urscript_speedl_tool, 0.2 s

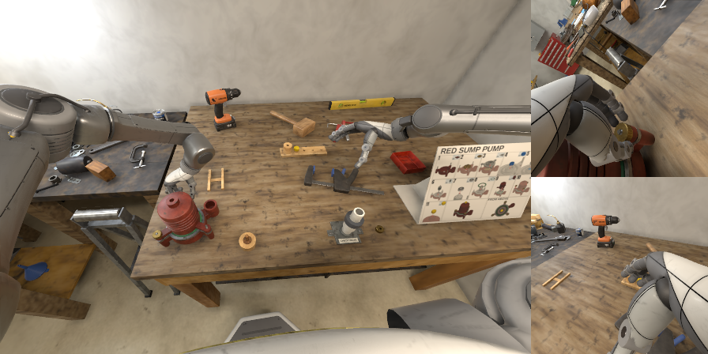R 256 426 482, -59 79 -18, -31 -1 95, 104, tips 8 -18 128, 25 121 130, 6 121 130, -12 122 126. L -305 604 427, 3 98 -22, 100 -3 -1, 31, tips 15 -27 134, 26 -74 135, 7 -74 135, -11 -43 71. Base. Camera 689, 0 76 65, 100 0 0

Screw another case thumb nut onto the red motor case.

speedl(in_tool([-0.002, 0.002, 0.000, 0.00, 0.00, 0.00]), a=5) # right
rq_move(0) # right
set_thumb([0.000, 0.000, 0.000]) # right
set_index([0.000, 0.000, 0.000]) # right
set_middle([0.000, 0.000, 0.000]) # right
set_ring([0.000, 0.000, 0.000]) # right
speedl(in_tool([-0.001, 0.006, 0.002, -0.03, 0.00, -1.52]), a=5) # left
rq_move(179) # left
set_thumb([0.000, 0.000, 0.000]) # left
set_index([0.000, 0.000, 0.000]) # left
set_middle([0.000, 0.000, 0.000]) # left
set_ring([0.000, 0.000, 0.000]) # left
set_base([0.000, 0.000, 0.00])
